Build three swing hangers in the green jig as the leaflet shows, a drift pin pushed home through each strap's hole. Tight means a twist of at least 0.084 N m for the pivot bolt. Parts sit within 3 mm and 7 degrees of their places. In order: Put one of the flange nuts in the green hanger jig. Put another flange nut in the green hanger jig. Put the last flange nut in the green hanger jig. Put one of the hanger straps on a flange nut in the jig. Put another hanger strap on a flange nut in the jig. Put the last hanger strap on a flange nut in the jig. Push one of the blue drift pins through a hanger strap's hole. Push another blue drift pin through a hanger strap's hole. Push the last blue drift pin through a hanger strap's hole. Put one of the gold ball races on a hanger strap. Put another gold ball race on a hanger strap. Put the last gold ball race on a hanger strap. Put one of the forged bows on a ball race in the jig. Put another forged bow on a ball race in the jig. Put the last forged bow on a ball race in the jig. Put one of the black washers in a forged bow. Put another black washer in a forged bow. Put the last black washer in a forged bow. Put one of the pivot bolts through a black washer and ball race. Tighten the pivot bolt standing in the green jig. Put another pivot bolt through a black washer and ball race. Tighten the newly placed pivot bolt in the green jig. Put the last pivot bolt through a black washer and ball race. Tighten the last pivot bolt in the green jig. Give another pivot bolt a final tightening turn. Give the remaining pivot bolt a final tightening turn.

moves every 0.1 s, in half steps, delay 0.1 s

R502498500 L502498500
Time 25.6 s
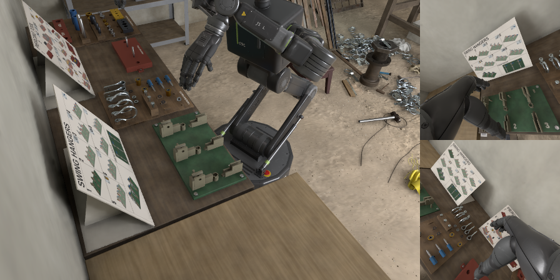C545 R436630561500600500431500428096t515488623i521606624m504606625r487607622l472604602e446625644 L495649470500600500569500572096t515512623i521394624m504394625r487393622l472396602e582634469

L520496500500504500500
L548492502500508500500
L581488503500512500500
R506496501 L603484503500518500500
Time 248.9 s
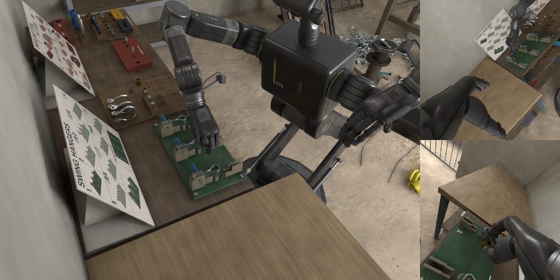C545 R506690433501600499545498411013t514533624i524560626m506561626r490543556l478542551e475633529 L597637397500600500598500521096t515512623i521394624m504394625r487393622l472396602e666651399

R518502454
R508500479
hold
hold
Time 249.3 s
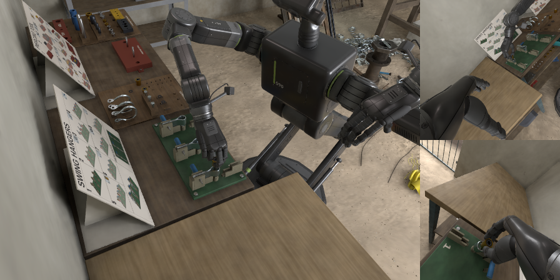C545 R511691422501600498545498411013t514533624i524560626m506561626r490543556l478542551e479634519 L597637397500600500598500521096t515512623i521394624m504394625r487393622l472396602e665651399

R498498504498500500500
hold
R500498502
hold
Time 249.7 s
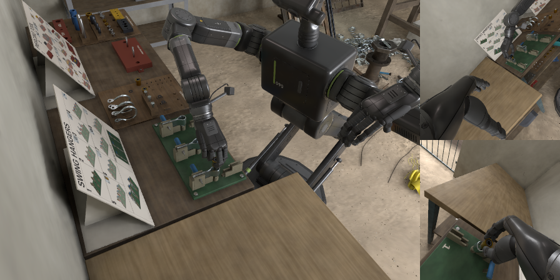C545 R511691422501600497545497411013t514533624i524560626m506561626r490543556l478542551e479634519 L597637398500600500598500521096t515512623i521394624m504394625r487393622l472396602e665651399

hold
R501496506
hold
hold
hold
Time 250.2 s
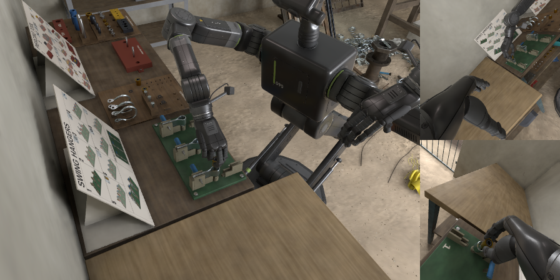C545 R511691422501600497545497411013t514533624i524560626m506561626r490543556l478542551e479634519 L597637398500600500598500521096t515512623i521394624m504394625r487393622l472396602e665651399

Ri499494498
hold
hold
R500510498507500491500
R497522494513500487500
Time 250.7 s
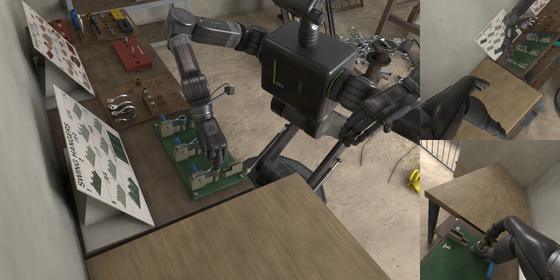C545 R511691422502600498545497411013t514532624i524560626m506561626r490543556l478542551e479634519 L597637398500600500598500521096t515512623i521394624m504394625r487393622l472396602e665651399

R496522496511500489500
R498508500
R498500502
hold
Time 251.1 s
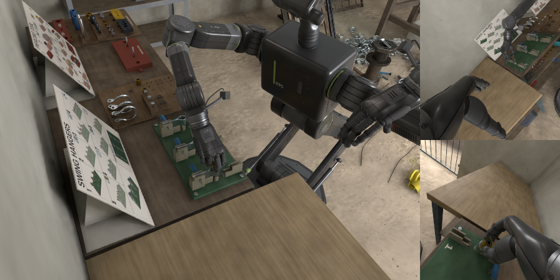C545 R510695421508600504545500411013t514532624i524560626m506561626r490543556l478542551e479639516 L597637397500600500598500521096t515512623i521394624m504394625r487393622l472396602e665651399

R496498500
R496498500500500502500t502507498
R498500502497500508500t502506499i499495498m501497499r500500501l501500501e506484499
R502500504493500515500r500499502
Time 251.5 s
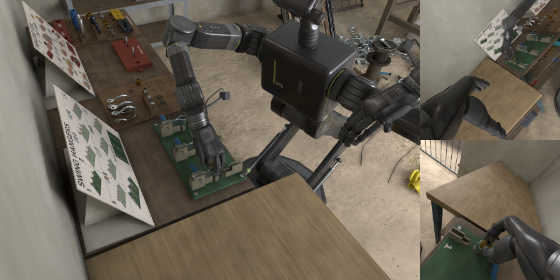C545 R510695421507600504545500411013t515532624i524560626m506561626r490543556l478542551e479639516 L597637398500600500598500521096t515512623i521394624m504394625r487393622l472396602e665651399

R506498505491500517500t501507499l501499502
R507500507491500517500i499496499
R505500506
R502500504496500504500
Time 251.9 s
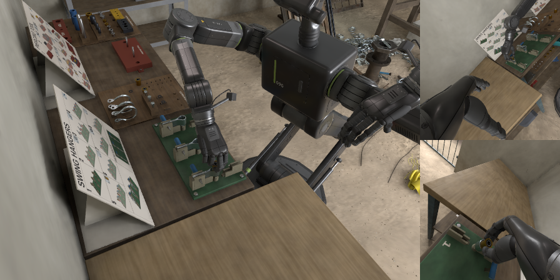C545 R511695422496600499545501411014t515532625i524560625m507561626r490542558l479541553e480634517 L598637398500600500598500521096t515512623i521394624m504394625r487393622l472396602e666651399

R502504504
R502508504
R500510502
R500510502t500508498
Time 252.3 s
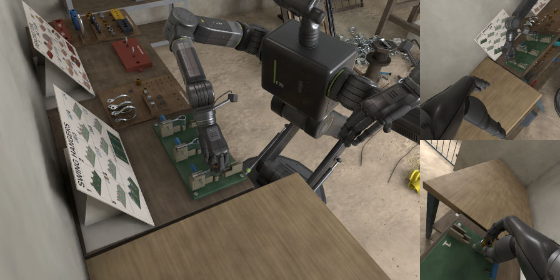C545 R511697422495600498545500411014t515532625i524560626m507561626r490542558l479541553e480633517 L597637398500600500598500521096t515512623i521394624m504394625r487393622l472396602e666651399

hold
hold
Rt501507498m500498499
Rt500502500i500499500m500499500
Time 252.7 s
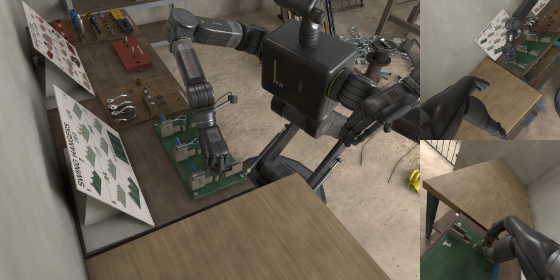C545 R511697421495600497545500411014t515532625i524560626m507561625r490542558l479541553e480634517 L597637398500600500598500521096t515512623i521394624m504394625r487393622l472396602e666651399

Rt500499500i500501500m500501500
Rt500499500i500502500
Rt500498500i500502500m500503500
Rt500498500i500503500m500504501
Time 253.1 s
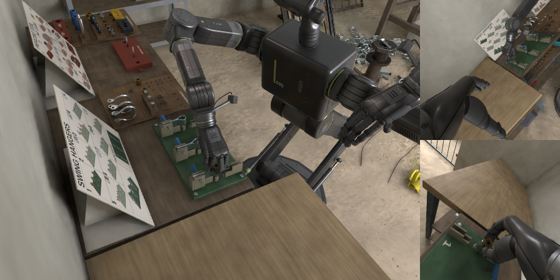C545 R511697421495600497545500411017t515530625i524562626m507561625r490542558l479541553e480634517 L597637398500600500598500521096t515512623i521394624m504394625r487393622l472396602e666651399

Rt500495500i500506500m500507501r500500501l500500501
Rt500495499i500506500m500509501r500500503l500498503
Rt500497499m500510501r500500504l501498503
Rm500503500r500500504l501498503
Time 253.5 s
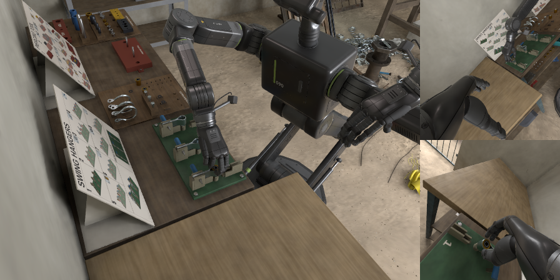C545 R511698422495600498545500411028t515525625i524568626m507568625r490542560l478540555e480634517 L597637397500600500598500521096t515512623i521394624m504394625r487393622l472396602e666651399

Rm500499500r500500502l501499502
Rr500500502l500500502
Rr500500502
Rl500500501
Rl500500501
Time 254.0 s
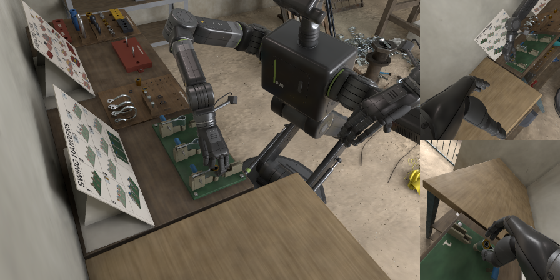C545 R511698422495600498545500411029t515525624i524568626m507569625r490542564l479539558e480634517 L597637398500600500598500521096t515512623i521394624m504394625r487393622l472396602e666651399

Rr500499501l500500501
R495490508t500499501i500502500m500502500
R490474521r500499501
R476466544t501499500r500499501e488484543
R458470570502500498500e478486572
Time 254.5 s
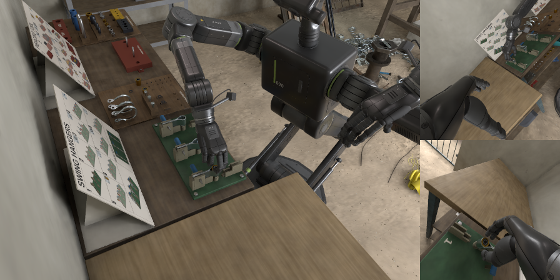C545 R509695424495600498545500411032t514524625i524570626m507570625r490541565l478538559e479633519 L597637397500600500598500521096t515512623i521394624m504394625r487393622l472396602e666651399

R444478591
R438484600
R439488602500500498500e475516603
R439492602e483516602
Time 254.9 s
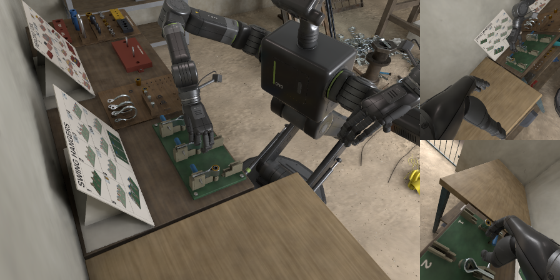C545 R498691442496600498545500411032t515523624i524570626m507571625r490540566l478538559e474632536 L597637398500600500598500521096t515512623i521394624m504394625r487393622l472396602e665652398

R440494600502500498500e488522597
R438496600e494526597
R438496600e500528596
R439496602e506532596
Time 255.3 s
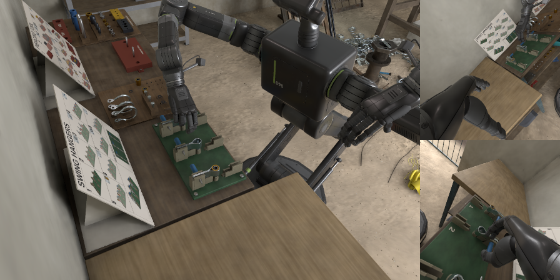C545 R485690462497600498545500410032t515523624i524570626m507571625r490540566l478538559e471637558 L597637398500600500598500521096t515512623i521394624m504394625r487393622l472396602e666651399

R439496602502500498500e512530591
R439500602e515534583
R437500602e521530580
R439502602
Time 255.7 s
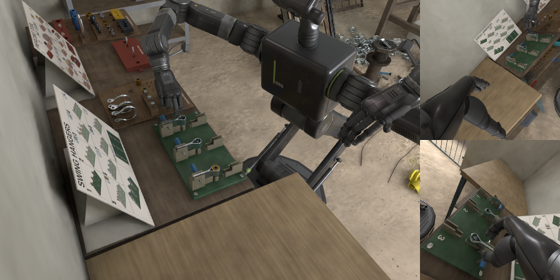C545 R473690482498600498545499411032t515523624i524570626m507571625r490540566l478538559e473643577 L597637398500600500598500521096t515512623i521394624m504394625r487393622l472396602e666651399

R438500600502500500500
R438502600
R438504598502500498500
R438504598
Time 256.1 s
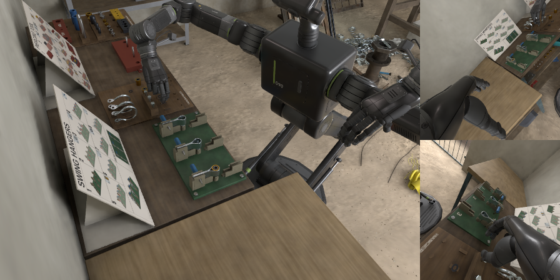C545 R460691503498600499545500410032t515523624i524570626m507571625r490540566l478538559e478650591 L597637398500600500598500521096t515512623i521394624m504394625r487393622l472396602e665652399

R438506600
R438506600502500500500e521514530
R440508598e516510523
R440510598e512508517
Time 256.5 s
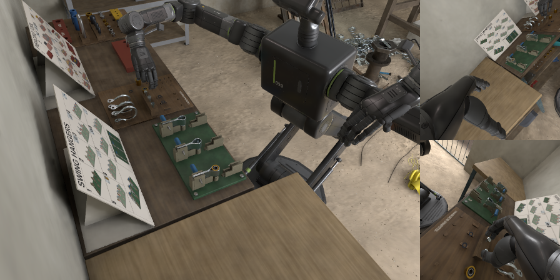C545 R447692523499600499545499411032t515523624i524570626m507571625r490540566l478538559e483655600 L597637398500600500598500521096t515512623i521394624m504394625r487393622l472396602e666651399

R442514595502500500500e505510512
R442516591e500506504
R451516579502500498500e496502498
R463514557e496498496
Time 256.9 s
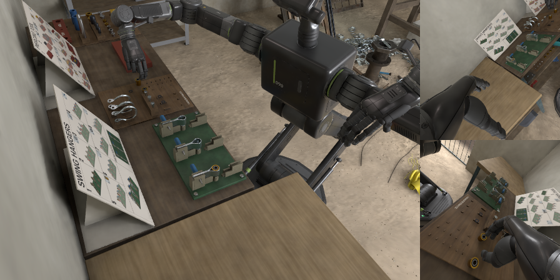C545 R435695542500600499545499410032t515523624i524570626m507571625r490540566l478538559e485657603 L597637398500600500598500521096t515512623i521394624m504394625r487393622l472396602e666651399

R479510534e496498496
Re498498498
R498498502502500502500
hold
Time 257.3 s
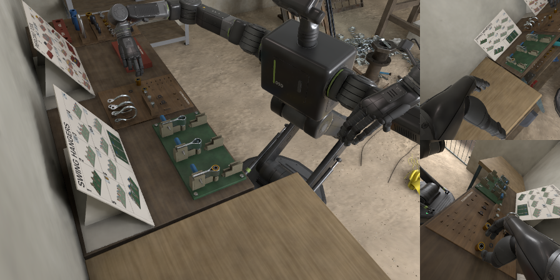C545 R431697548501600499545499410032t515523624i524570626m507571625r490540566l478538559e484657602 L597637398500600500598500521096t515512623i521394624m504394625r487393622l472396602e666651399

hold
R502498500
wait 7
R502498498
hold
hold
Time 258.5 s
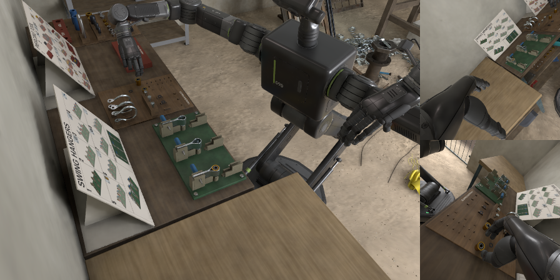C545 R431697548500600500544500410032t515523624i524570626m507571625r490540566l478538559e485657602 L597637398500600500598500521096t515512623i521394624m504394625r487393622l472396602e666651399

hold
R500518498
R500534498
R500540500
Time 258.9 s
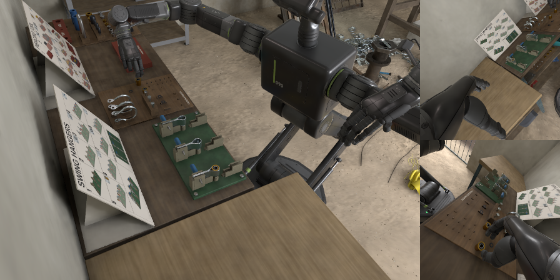C545 R431700548500600500545500410032t515523624i524570626m507571625r490540566l478538559e484657602 L597637398500600500598500521096t515512623i521394624m504394625r487393622l472396602e666651399

R500532500
R500526500
R500522500
R500512500
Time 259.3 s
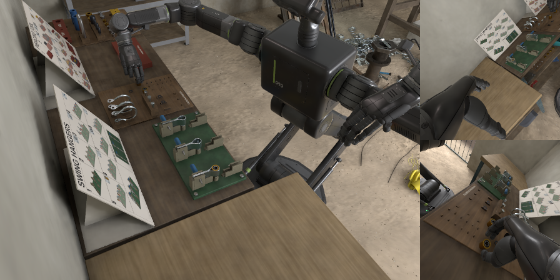C545 R431707548500600500545500410032t515523624i524570626m507571625r490540566l478538559e484658602 L597637398500600500598500521096t515512623i521394624m504394625r487393622l472396602e666651399

hold
R502498500
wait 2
Rt500505500i500493500m500495500
hold
Rt500505500i500493500m500494500
